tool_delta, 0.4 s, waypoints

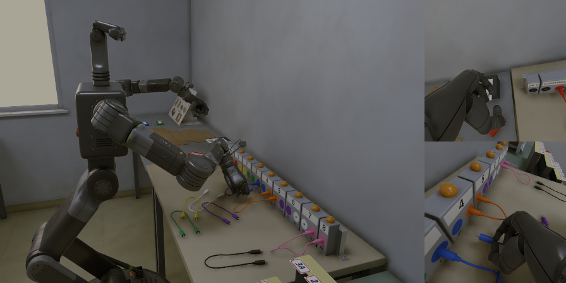R 143 620 1249, 36 91 19, 32 7 -95, 0, tips 17 37 106, 19 54 108, 7 44 65, -10 43 57, -22 41 52. L -58 420 1772, 20 95 -25, -78 0 -62, 13, tips 17 -27 107, 18 -67 108, 6 -43 74, -10 -41 66, -22 -39 59. Base. Camera 652, 0 30 95, 100 -1 0

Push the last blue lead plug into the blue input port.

R530499510497490506501t501503499i501497498m500500500r500500500l500500500 L499499500500500500501t500500500i500500500m500500500r500500500l500500499 B500500500
